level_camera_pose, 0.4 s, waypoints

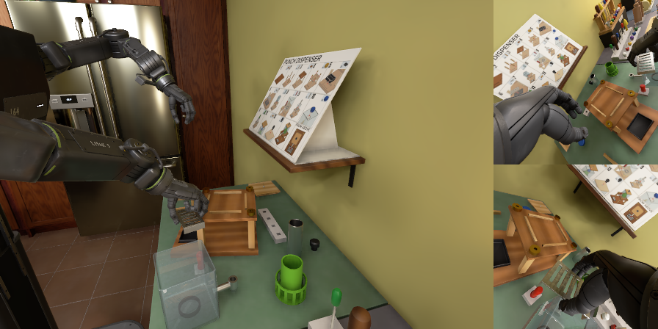R -152 332 517, 4 100 2, 86 -5 50, 48, tips 13 8 105, 20 69 106, 5 68 105, -8 34 51, -18 34 46. L -219 146 809, 0 100 0, -97 0 23, 23, tips 13 -22 105, 20 -57 105, 5 -57 105, -9 -34 56, -18 -32 50. Base. Camera 549, -1 36 93, 100 2 0
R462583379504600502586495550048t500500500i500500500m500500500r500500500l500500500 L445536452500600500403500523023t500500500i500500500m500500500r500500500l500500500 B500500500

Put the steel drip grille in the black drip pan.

R422600384499600503582499558033t500504500i500499500m500498500 Lm500499500r500499500
